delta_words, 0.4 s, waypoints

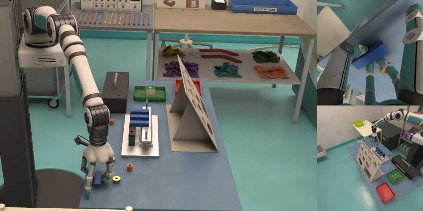R -174 961 1308, 0 100 0, 100 0 1, 25, tips 0 -22 148, 96 -31 142, 12 16 146, -11 16 146, -89 -29 146. Base. Camera 1802, 2 45 89, 100 -4 0

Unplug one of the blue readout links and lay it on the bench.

R up 5 ccw 1 open 9t500496500i501500500m503503500r497503500l499500499 B500500500
